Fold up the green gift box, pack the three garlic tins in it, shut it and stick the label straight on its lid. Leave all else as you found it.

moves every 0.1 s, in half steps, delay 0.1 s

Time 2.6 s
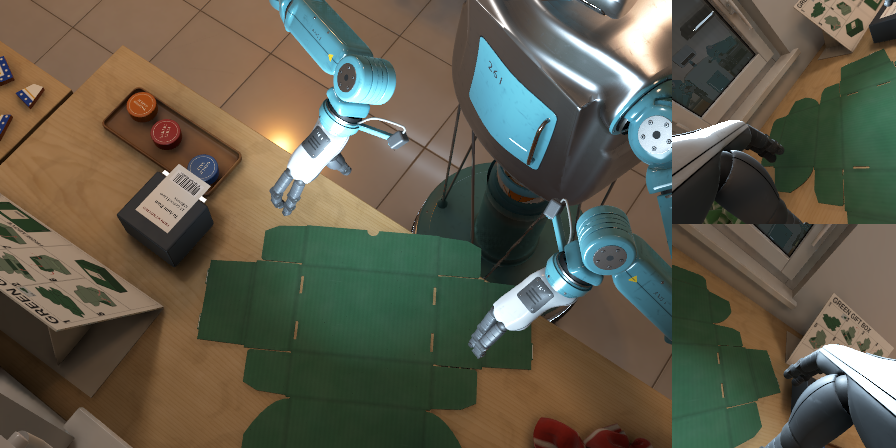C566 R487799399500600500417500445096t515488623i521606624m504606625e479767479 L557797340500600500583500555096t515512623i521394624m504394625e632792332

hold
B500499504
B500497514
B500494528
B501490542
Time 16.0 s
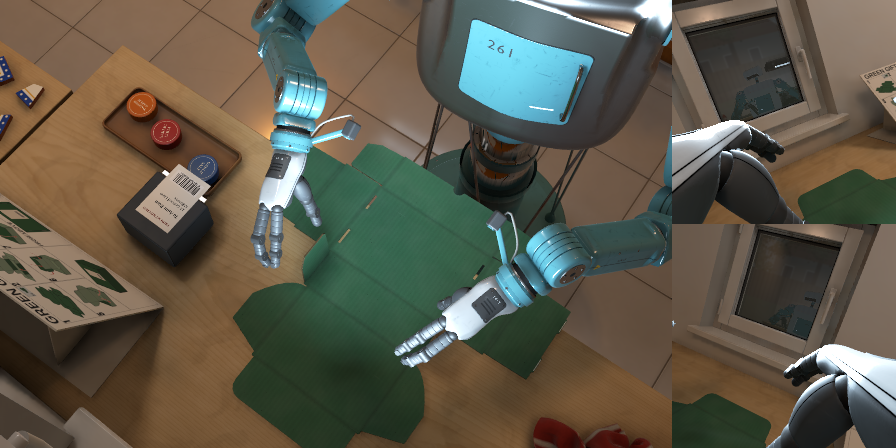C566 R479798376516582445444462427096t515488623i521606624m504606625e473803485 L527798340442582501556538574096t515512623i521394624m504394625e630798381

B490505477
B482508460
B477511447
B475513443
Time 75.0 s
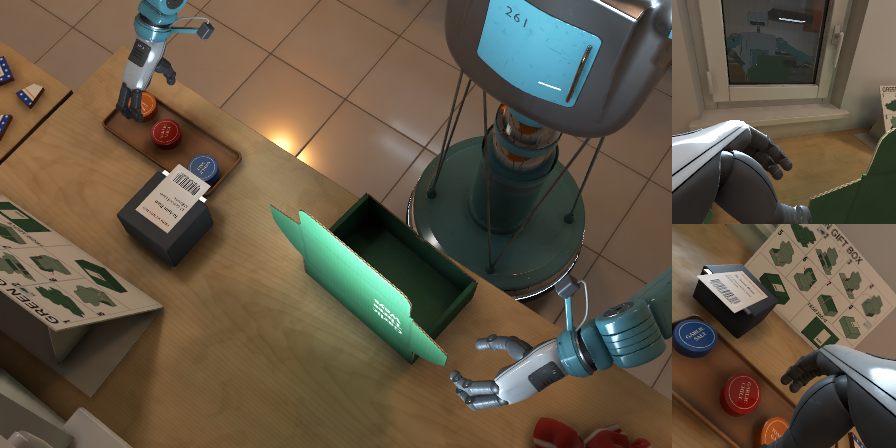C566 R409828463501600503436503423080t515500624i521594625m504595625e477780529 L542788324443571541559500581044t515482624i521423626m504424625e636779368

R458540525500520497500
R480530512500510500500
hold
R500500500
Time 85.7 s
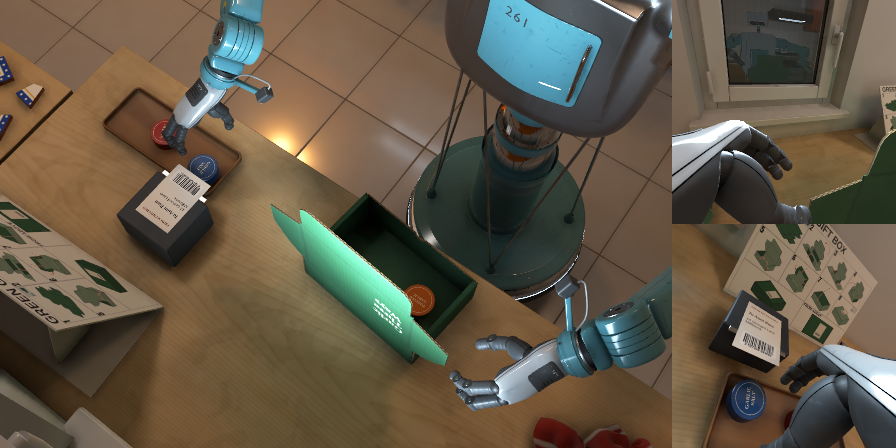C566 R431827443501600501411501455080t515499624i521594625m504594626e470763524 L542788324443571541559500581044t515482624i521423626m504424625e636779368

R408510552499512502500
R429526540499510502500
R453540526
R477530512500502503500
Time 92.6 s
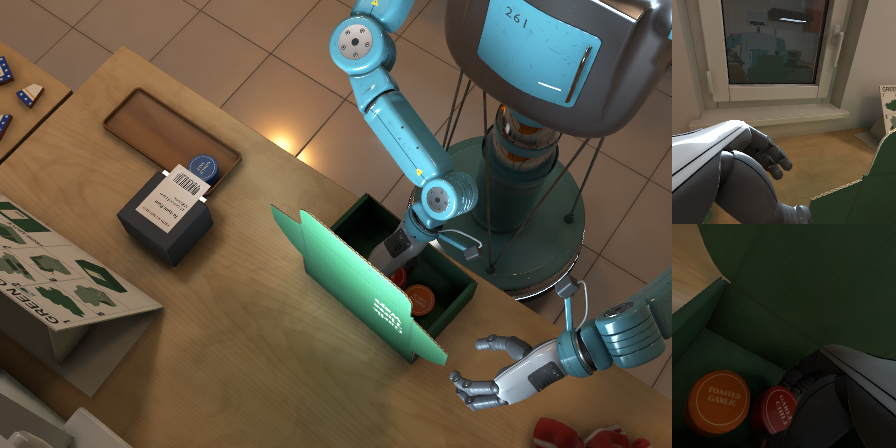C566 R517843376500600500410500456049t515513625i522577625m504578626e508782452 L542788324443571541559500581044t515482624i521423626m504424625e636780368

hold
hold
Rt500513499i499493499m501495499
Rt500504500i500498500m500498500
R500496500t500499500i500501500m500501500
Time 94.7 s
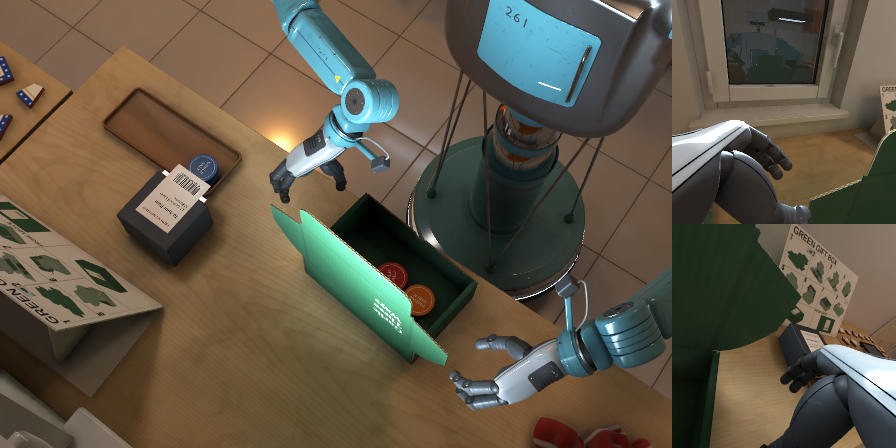C566 R480821412501599488401500488081t515499624i522594625m504595626e476775488 L542788324443571541559500581044t515482624i521423626m504424625e636780368

R406508555494522498500e477488572
R404508554494522498500
R404510551493522499500
R402514547491524498500
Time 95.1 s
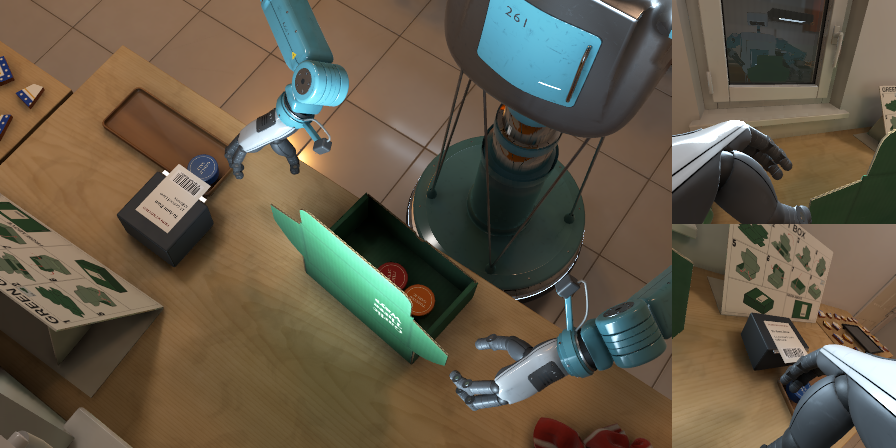C566 R460823423501599484400502504081t515499624i522594625m504595626e472773502 L542788324443571541559500581044t515482624i521423626m504424625e636779368

R400516543491526498500
R403520539491528498500e496492530
R410524535491526498500
R430536525493520499500
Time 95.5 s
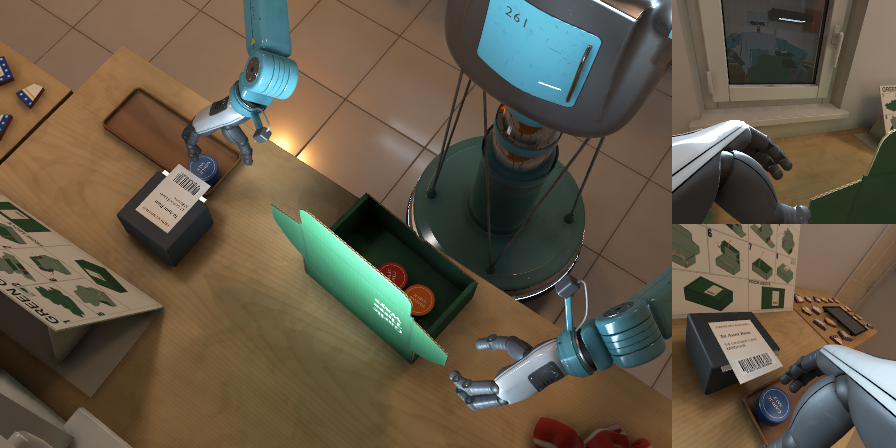C566 R439827431499597477403505523081t515499624i522594625m504595626e471772509 L542788324443571541559500581044t515482624i521423626m504424625e636780368

R455546517497514500500
R481534508
R494512501499502502500
hold
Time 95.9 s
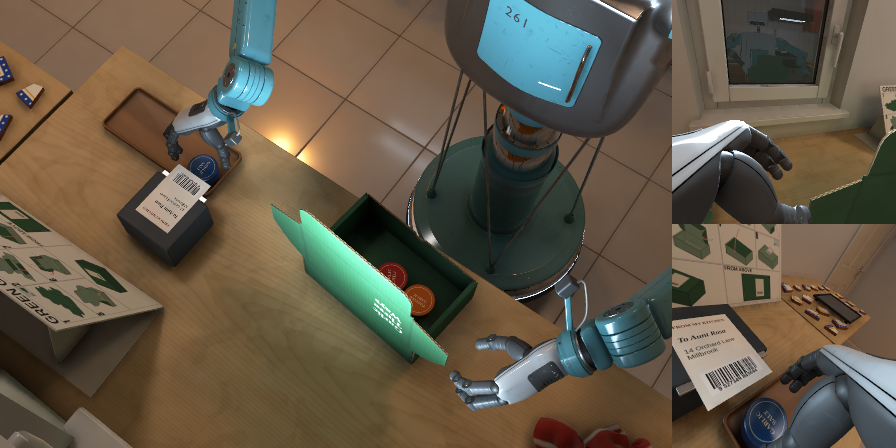C566 R433834433498597476404505529081t515499624i522594625m504595626e472774509 L542788324443571541559500581044t515482624i521423626m504424625e636780368

hold
R500518500t501503500i499497500m500498499
R498534499t501505500i499495500m500496499
R497542497t500505500m500495500
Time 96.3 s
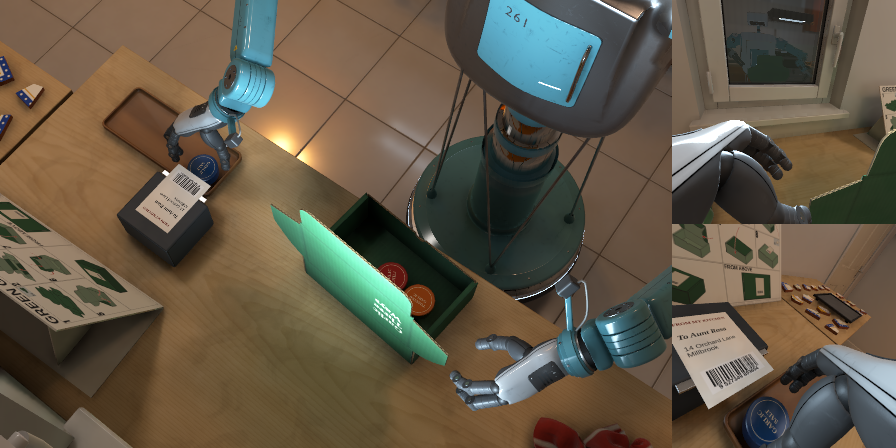C566 R433836433498597476404505529077t515500624i521592625m504593625e472775509 L542788324443571541559500581044t515482624i521423626m504424625e636779368

R496540499t500504500i500497500m500498500
R499526502t500501500i500499500m500498500
hold
hold
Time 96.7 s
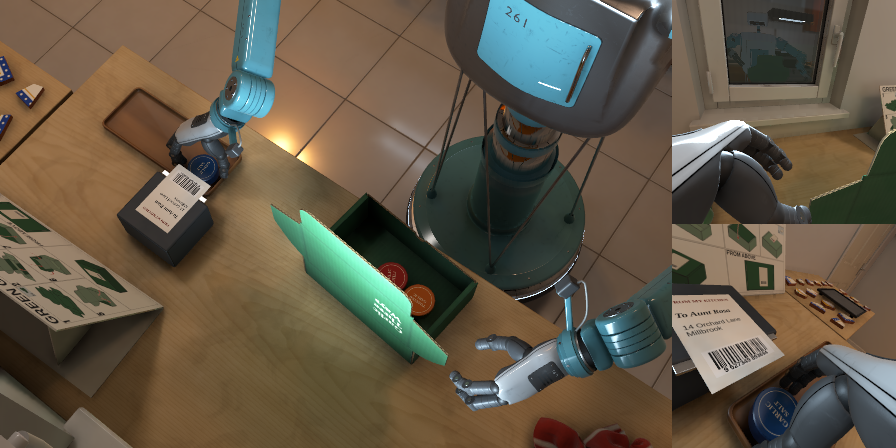C566 R432842433498597475404505528070t515504624i521589625m504589625e473778507 L542788324443571541559500581044t515482624i521423626m504424625e636779368

R500500500
hold
Rt500505500i500495500m500495500
hold
Rt500505500i500495500m500495500
Rt500499500i500495500m500495500
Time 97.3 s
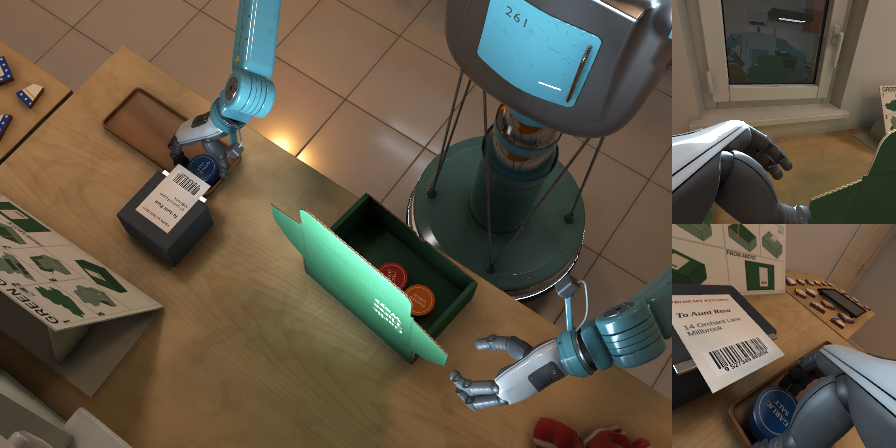C566 R432842433498597475404505529062t515508624i521584625m504584625e473778507 L542788324443571541559500581044t515482624i521423626m504424625e636780368

Rt500499500i500495500m500495500
Ri500495500m500495500
Ri500495500m500495500
Ri500495500m500495500
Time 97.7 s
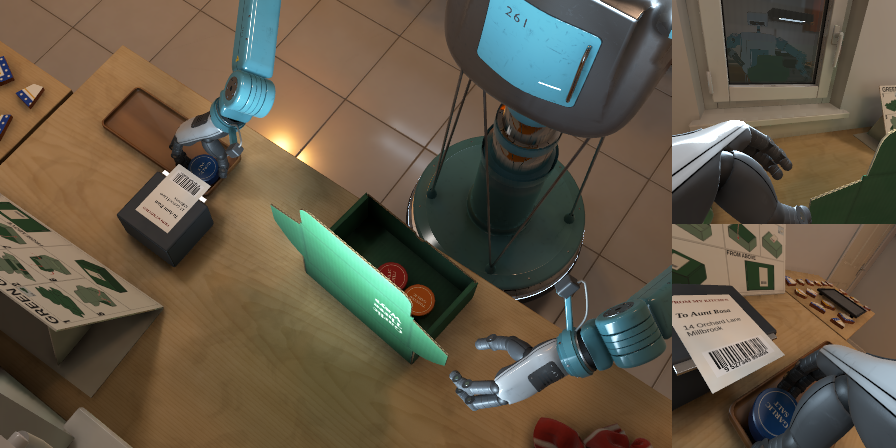C566 R432842433498597475404505529056t515507624i521578625m504578625e473778507 L542788324443571541559500581044t515482624i521423626m504424625e636780368

Ri500495500m500495500
Ri500495500m500495500
Ri500495500m500495500
Rt500506500i500499500m500500499
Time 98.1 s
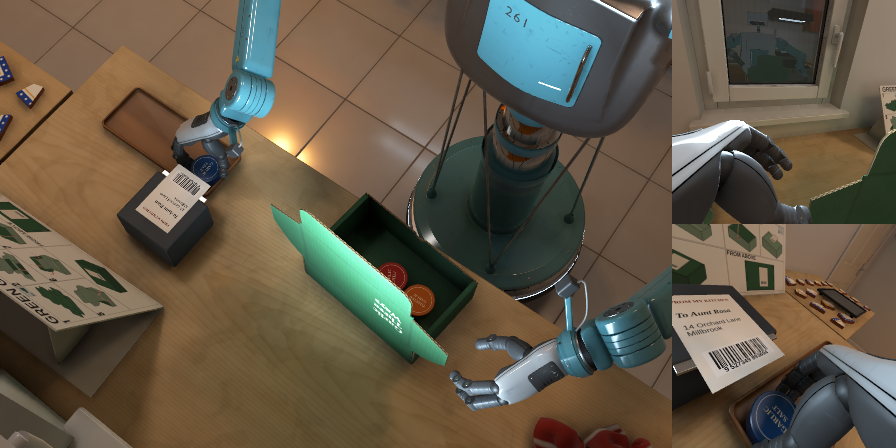C566 R432842433498597475404505529053t515505624i521573626m504573625e473778507 L542788324443571541559500581044t515482624i521423626m504424625e636780368

Rt500513500i500496499m500500499
Rt501519499i500493498m500498499
R500490500i500490498m500495499
R500472500t501518499i500488498m500493499
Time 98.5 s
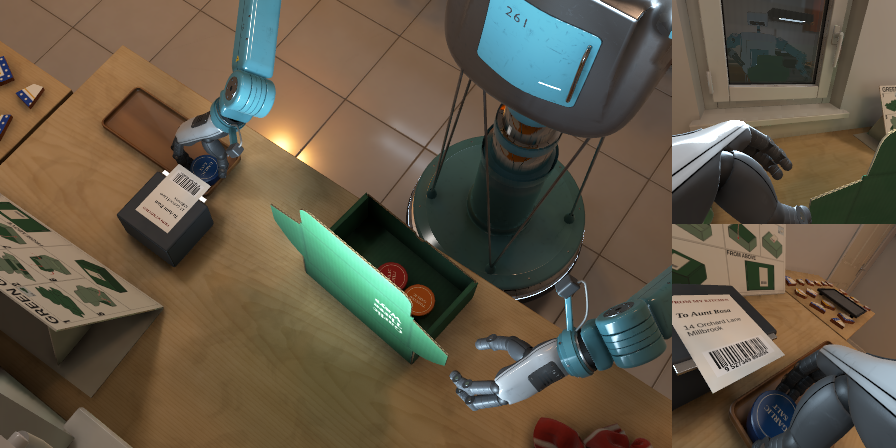C566 R432842433498597476404505529050t515509624i521574625m504575625e473778507 L542788324443571541559500581044t515482624i521423626m504424625e636780368

R500456500
R500450500
R498462499e492478504
R500482500
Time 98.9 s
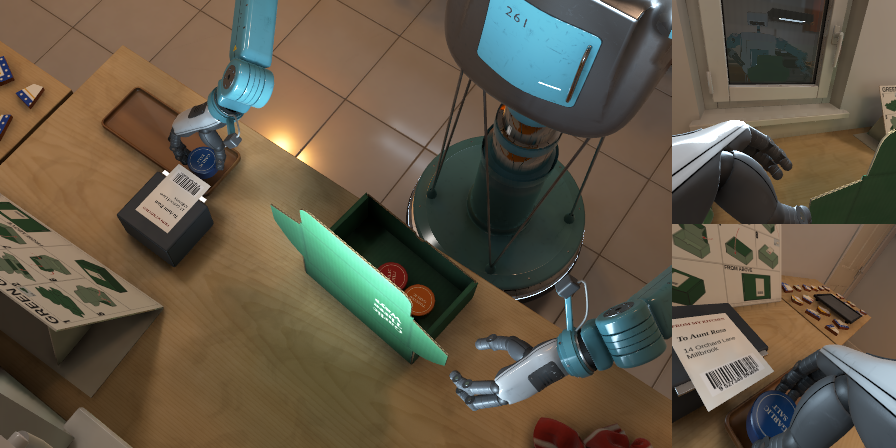C566 R432834433497597475404505529050t515508625i521573626m504574625e472775509 L542788324443571541559500581044t515482624i521423626m504424625e636779368

hold
hold
hold
R545500496500486500500
R589498490500472500500
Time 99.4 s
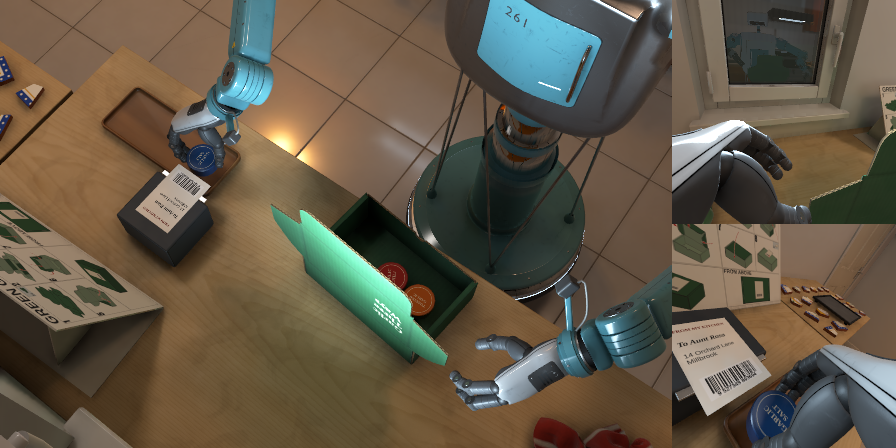C566 R433833433498597475404505528050t515508625i521573626m504574625e472773510 L542788324443571541559500581044t515482624i521423626m504424625e636779368

R608494482500464500500
R605488473501464498500
R599480462501462498500
R591472453500462500500e498496477
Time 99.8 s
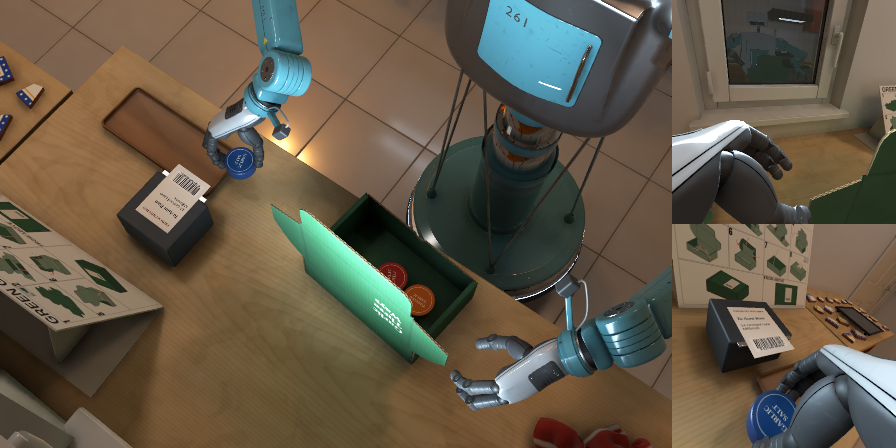C566 R455831428504597476400505503050t515508625i521573626m504574625e472775511 L542788324443571541559500581044t515482624i521423626m504424625e636779368

R584466445498460499500e498494467
R581464439500460497500e500496459
R579464438501460498500e502496453
R579466438500462500500e505496447
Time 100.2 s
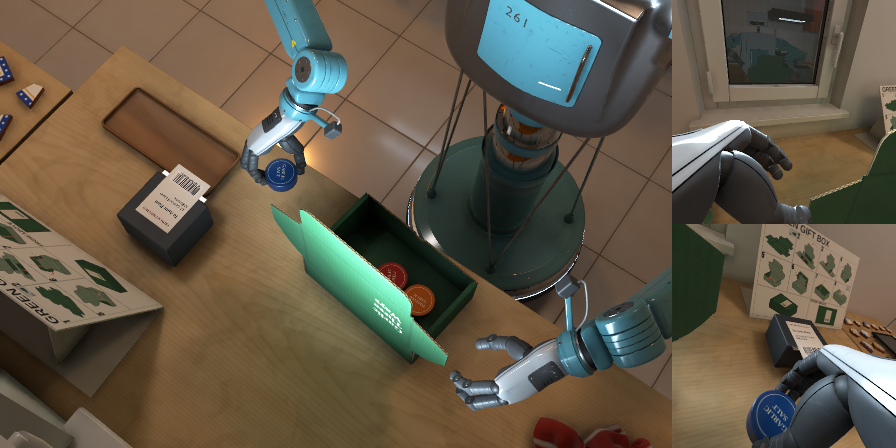C566 R473824417511597478404505474050t515508625i521573626m504574625e472774503 L542788324443571541559500581044t515482624i521423626m504424625e636779368

R579470435500462500500e507498444
R579476433498462499500e511500439
R578484427498460499500e515502437
R576496426500462500500e522504432
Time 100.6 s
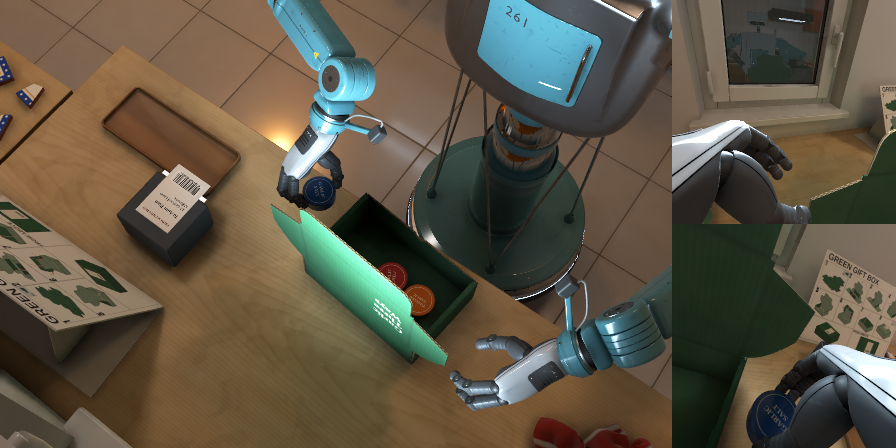C566 R490818403517597482415505448050t515508625i521573626m504574625e474774490 L542788324443571541559500581044t515482624i521423626m504424625e636780368

R571514429500466500500e528510435
R560534436500470500500e530516444
R538558456498480499500e527526468
R516576480498492499500e520534488
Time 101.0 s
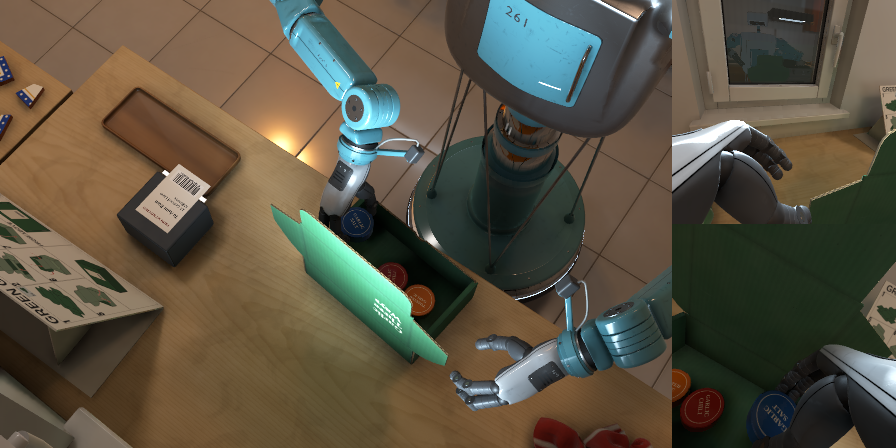C566 R503821390520597487428505431050t515508625i521573626m504574625e479775480 L542788324443571541559500581044t515482624i521423626m504424625e636779368

R502584494e517536501 L500500500
R498580499
R497562500
R499542502
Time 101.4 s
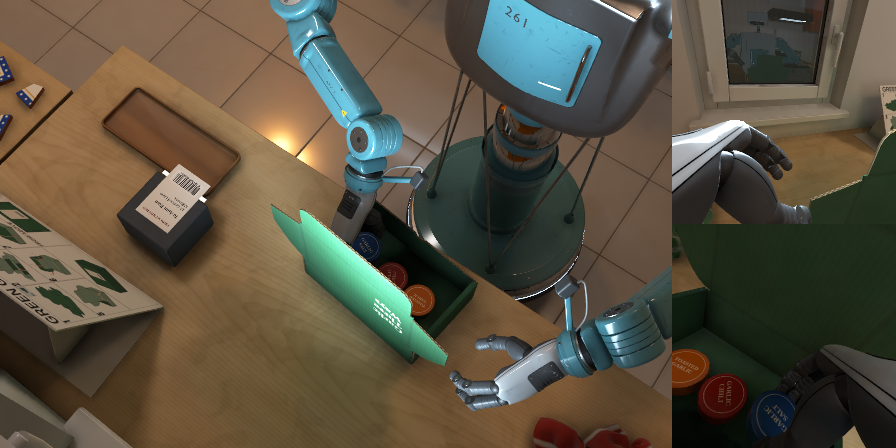C566 R505837387521597487431505428050t515508625i521573626m504574625e483782479 L542788324443571541559500581044t515482624i521423626m504424625e636779368

R500520500
hold
hold
Rt501514499i499492498m501495499 L470470514493502502500t500498501i500504500m500503500
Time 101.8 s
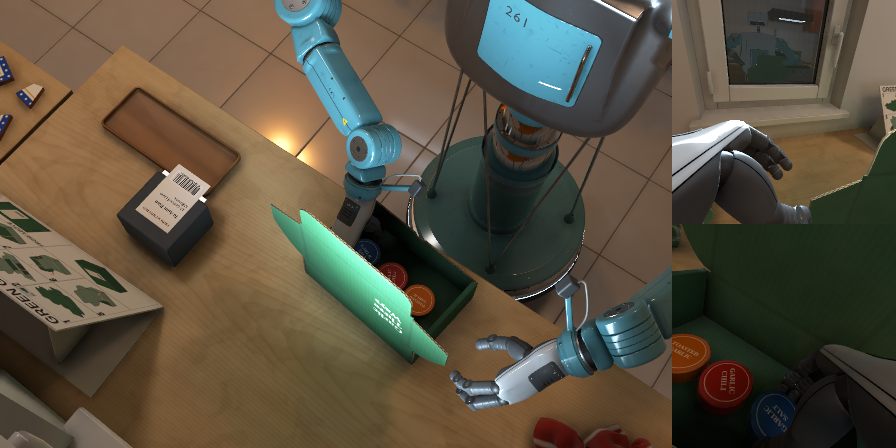C566 R505843387521597487431505428050t515508625i521573626m504574625e485785479 L542788324443571541559500581044t515482624i521423626m504424625e636779368

R500500500t500505500i500497500m500498500 L441440531486504504500t500492501i500507500m500505500
R500492500500498500500t500499500i500501500m500501500 L428424544482504503500t500496500i500507500m500505500
R500482500t500499500i500501500m500501500 L431426549482504503500t500495500i500507500m500505500
R500450500t500498500i500502500m500502500 L436428556481506505500t500495500m500505500
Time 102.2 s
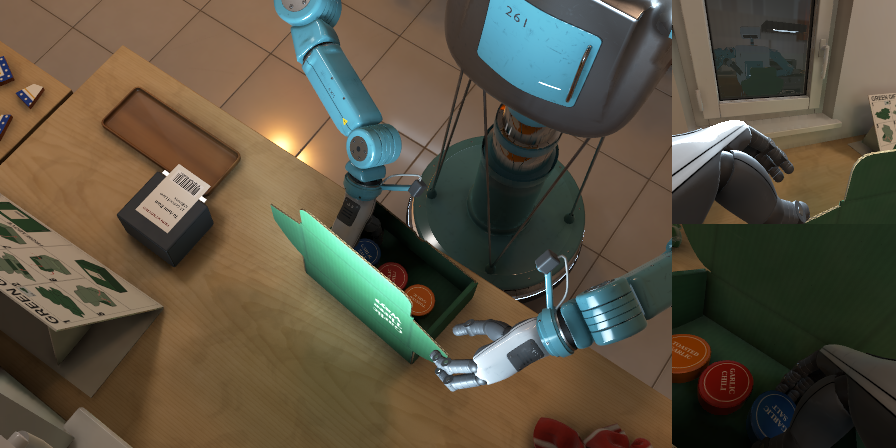C566 R505842387521597487431505428053t515507625i521574626m504575626e484784479 L530777330442573536560509579033t515477625i521430626m504429625e627775367

R502422501t500498500i500502500m500502500 L438436563479506506500t501492498i500505498m500502499
R502406504t500495500i500508500m500508500e478456498 L436450572478506505500t500498500i500501500m500502500
R497406510498502499500t500492500i500515500m500514500e475454503 L435466579476506507500i500499500
R487406523494504495500t500495500 L436490585476508507500
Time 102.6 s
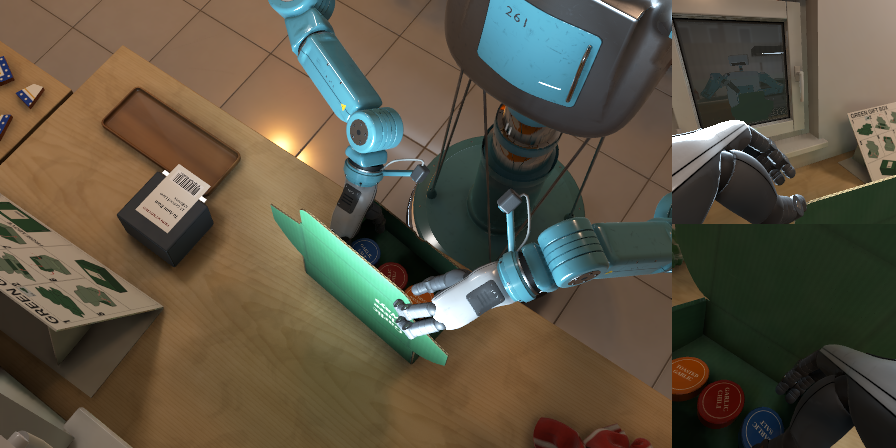C566 R506826388521597486431505428062t515503625i521580626m504580626e480776479 L517764344441576526563523574023t515472624i521435625m504432625e619773368

R474408538488504490500t500499500 L441508581479506506500m500501500e467514515
R455416548483504486500t500503500 L463510552487504503500
R437426555480506484500t500504500 L486504520
R426436553478508482500
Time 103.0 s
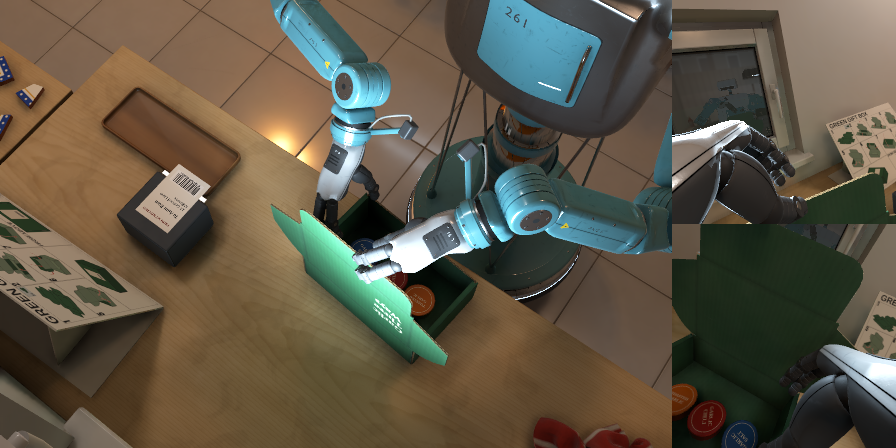C566 R500809394526594478429503429075t515500625i521590626m504590626e474772489 L507765357439577519565534568025t515473625i521434625m504433625e614775370

R417442548477508481500
R408448533475508480500e488474591 L500500500
R403456514472510480500e494478567
R403472480472510480500
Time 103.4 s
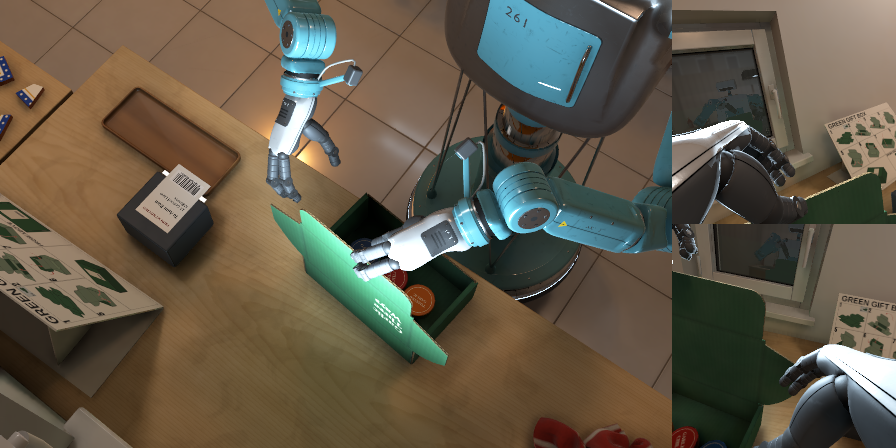C566 R481795403538583459425501434072t515503625i521590626m504590626e469765513 L507765357439577520565534568025t515473625i521434625m504434625e614775370

R413490455474510481500
R445498463482506488500
hold
R498500499
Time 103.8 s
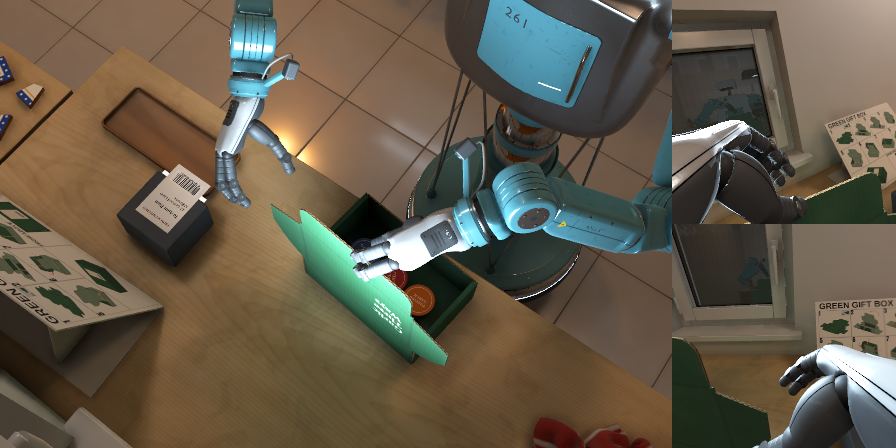C566 R466792397544571445422500438072t515503625i521590626m504590626e470767512 L507765357439577520565534568025t515473625i521434625m504434625e614775370

R503500500
hold
hold
hold
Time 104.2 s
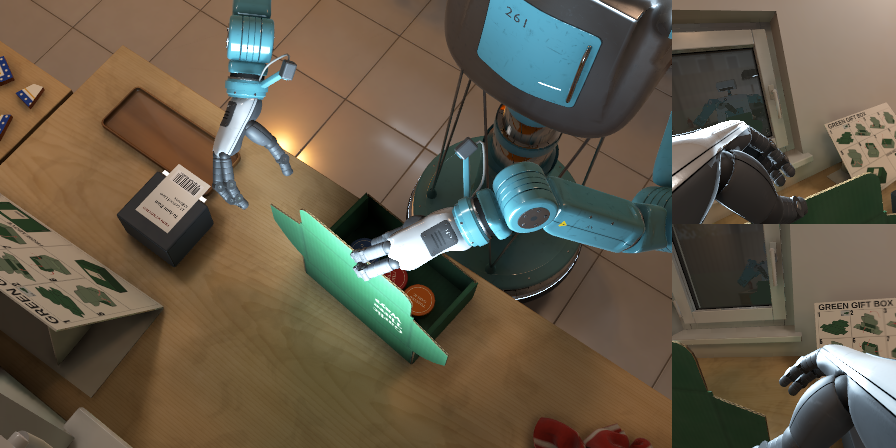C566 R467792397544571444422500438072t515503625i521590626m504590626e470767511 L507765357439577520565534568025t515473625i521434625m504434625e614775370

R503502500
hold
hold
hold
Rt500505500i500496500m500494500 L498522499t500494500i500505500m500505500
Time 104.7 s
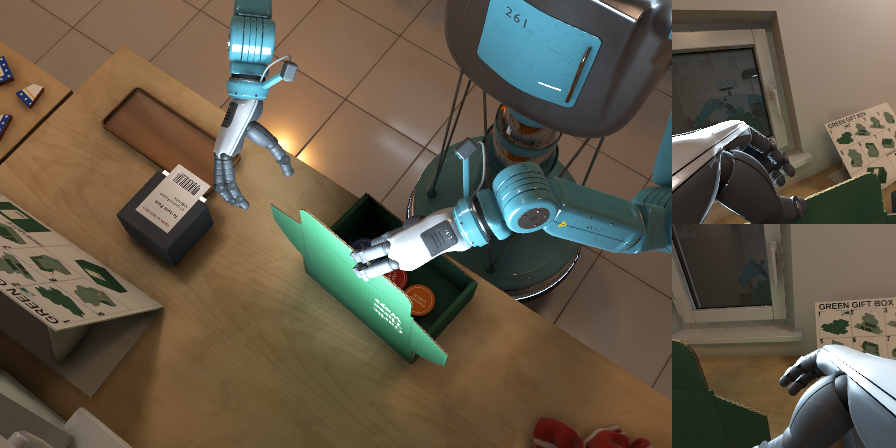C566 R467792397544571444422500438072t515503625i521590626m504590626e470768511 L507765357439577520565534568025t515473625i521434625m504434625e614775370

Rt500510500i500490500m500489500 L498546499
Rt500511500i500489500m500488500 L497558497t500494500i500505500m500505500
Rt500510500i500489500m500488500 L497552497t500494500i500505500m500505500
Rt500510500i500488500m500488500 L498532499t500495500i500505500m500505500
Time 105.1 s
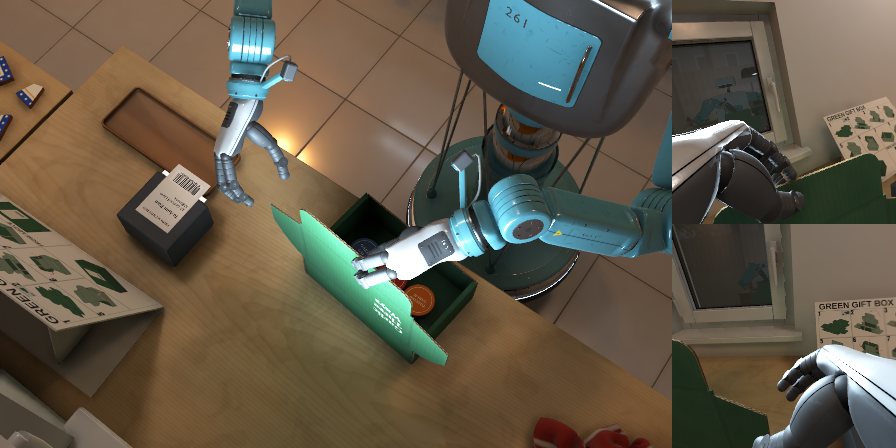C566 R467792397544571444422500438048t515514625i521578626m504577626e470768511 L506775356439577520565534568011t515466625i521440626m504440626e616780372

Rt500510500i500494500m500494500 Lt500494500i500506500m500506500
Rt500508500i500494500m500496500 Lt500494500i500506500m500506500
Rt500503499i500494499m500496499 Lt500494500i500506500m500506500
Rt500501500i500497500m500498500 Lt500495498i500504498m500501499
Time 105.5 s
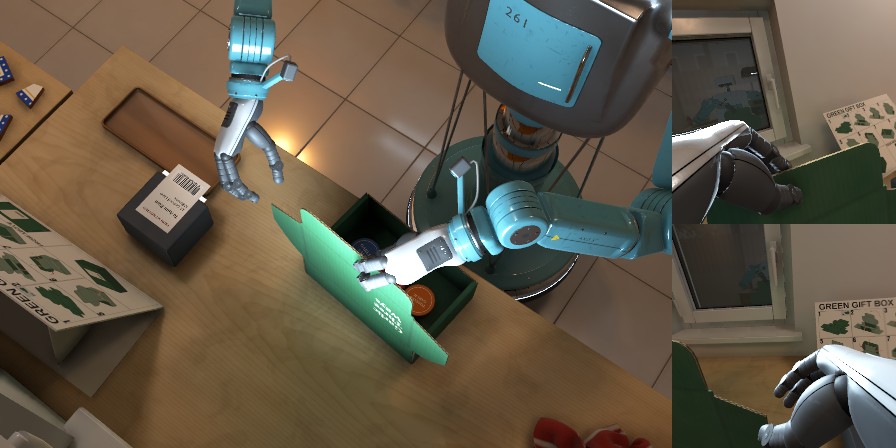C566 R467792397544571444422500438030t516524624i521569626m504568626e470767511 L506776356439577520565534568001t515461626i521444627m504447626e616781372

Rt500503499i500497499m500499499 Lt501486494i499510495m500502497
Rt500511498i499494499m500497499 Lt502478490i498514493m501505497
Rt500501500i500501500m500501500 L500500500497500503500t502477490i498515493m501506497
L505502504487500513500i499516493
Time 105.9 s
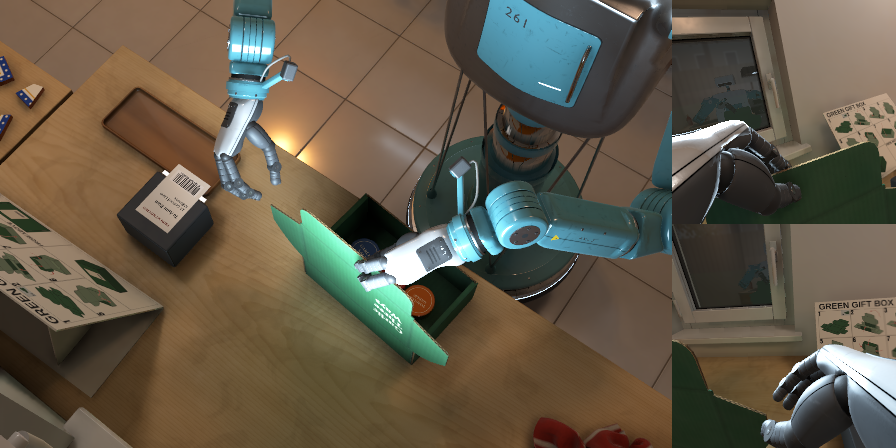C566 R467792397544571444422500438020t516530623i521564625m504566625e470768511 L506777356439577520565534568000t515459624i520445625m504447625e616781372

L511506509477500522500m500506497
L513508513473500527500
L513510513472500528500i499517493
L511512512470500527500
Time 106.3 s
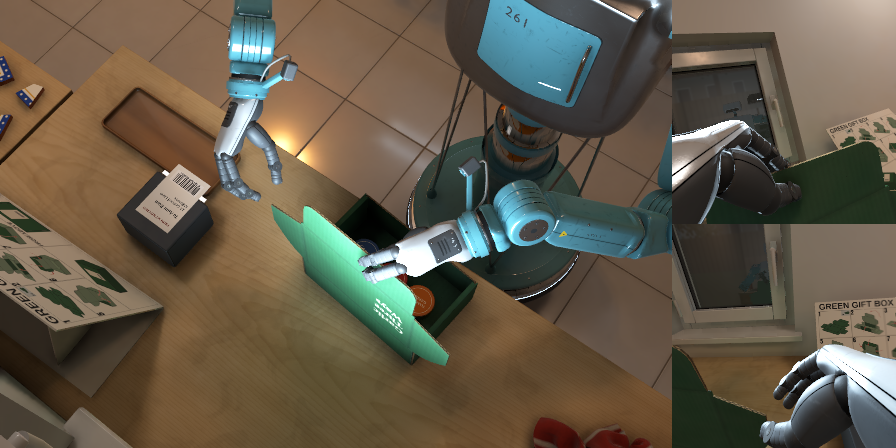C566 R467792397544571444422500438027t515526624i521568625m504568625e470767511 L508777358426567506557557560000t516459624i521444626m504448624e623791376

L511514512470500527500
L513522516470500527500
L516530518472500528500
R498500499 L518538520471500526500
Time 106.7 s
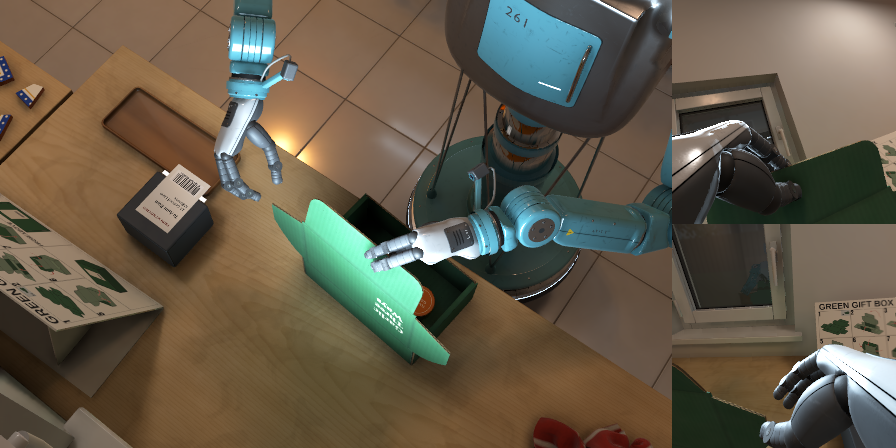C566 R467792397544571444422500438028t515526624i521568625m504568625e470767511 L511779361414551494543578545000t517458624i522444626m504448624e629802384

L514544517471500526500
L510548513474500525500t499481492i498520491
L506554508475498524500
L503556505475498521500
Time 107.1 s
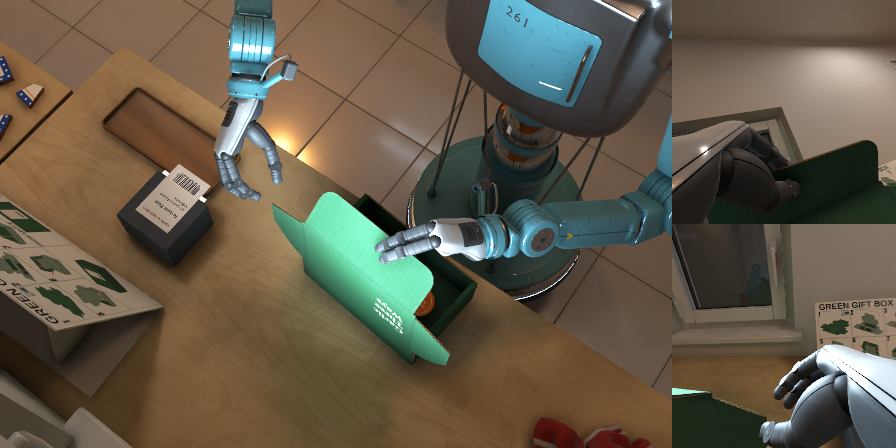C566 R467792397544571444422500438028t515526624i521568625m504568625e470767511 L514784364406531485526593528000t516457623i521444626m504445625e631812397

L503554505476500519500t500482492i499519492m501510496
L503538503487500513500
Li497515493
Lt501478490i493511494
